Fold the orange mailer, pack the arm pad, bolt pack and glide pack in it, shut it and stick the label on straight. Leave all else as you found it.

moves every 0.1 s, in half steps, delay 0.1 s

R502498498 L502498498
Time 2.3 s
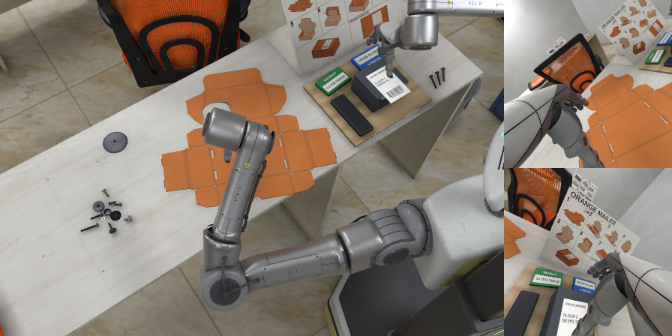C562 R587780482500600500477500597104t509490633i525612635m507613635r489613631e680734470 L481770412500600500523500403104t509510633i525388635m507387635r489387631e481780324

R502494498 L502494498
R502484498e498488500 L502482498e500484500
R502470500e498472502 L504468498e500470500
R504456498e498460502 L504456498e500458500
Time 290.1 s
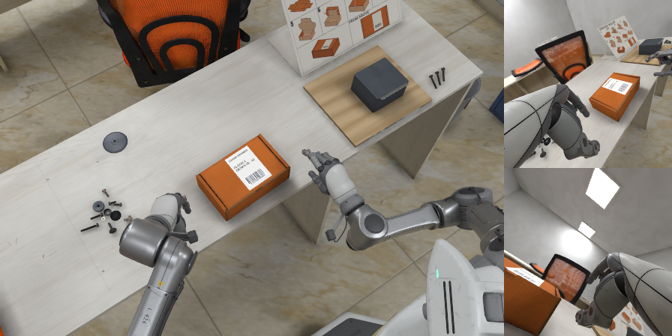C562 R538799409457551574478414546036t513515634i517587635m507547580r490543571e648819382 L459781360527596503512500401031t513482634i517416635m507453580r489456571e435770254

R568496533500530500500e517504489
R553496525500524500500
R535496516500516500500
R518498507
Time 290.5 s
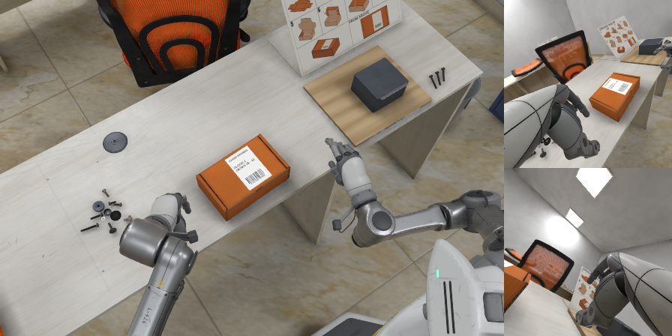C562 R551798416471551581487414550036t513515634i517587635m507547580r490543571e651819380 L459781360527596503512500401031t513482634i517416635m507453580r489456571e435770254

R508500502502504500500
hold
hold
hold
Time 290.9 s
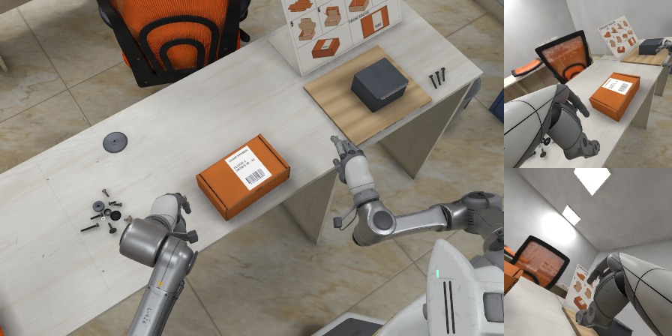C562 R553798417473551582488414549036t513515634i517587635m507547580r490543571e652820380 L459781360527596503512500401031t513482634i517416635m507453580r489456571e435770254

hold
hold
hold
hold
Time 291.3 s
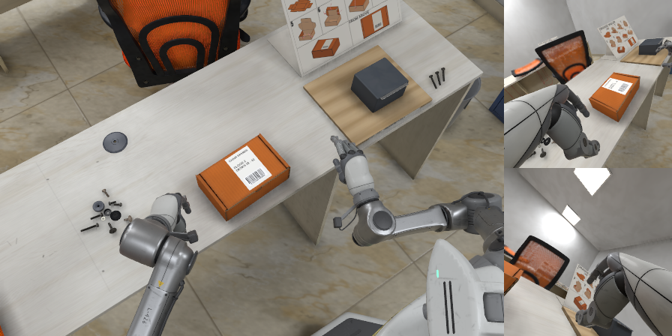C562 R553798417473551582488414549036t513515634i517587635m507547580r490543571e652820380 L459781360527596503512500401031t513482634i517416635m507453580r489456571e435770254

hold
hold
hold
hold
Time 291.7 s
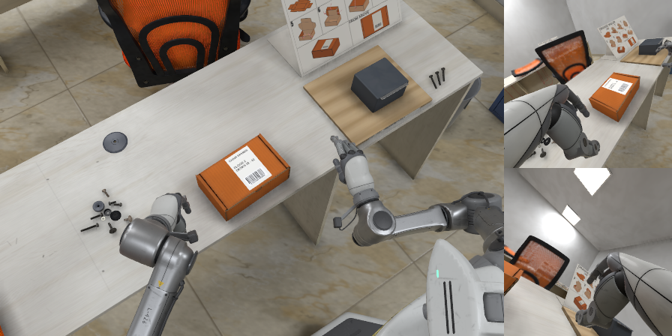C562 R553798417473551582488414549036t513515634i517587635m507547580r490543571e652820380 L459781360527596503512500401031t513482634i517416635m507453580r489456571e435770254

done
